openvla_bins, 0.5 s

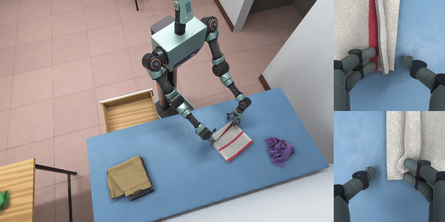R 347 217 1503, 32 25 91, 60 69 -40, 40, tips 0 -29 145, 12 29 147, -12 28 147. L 541 87 1551, -17 61 77, -64 -66 38, 40, tips 0 29 145, 12 -28 147, -12 -28 147. Base. Camera 2301, -4 -40 -91

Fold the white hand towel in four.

113 109 128 130 133 126 81 128 128 128 128 128 128 128 128 128 113 109 128 124 123 130 81 128 128 128 128 128 128 128 128 128 128 128 128
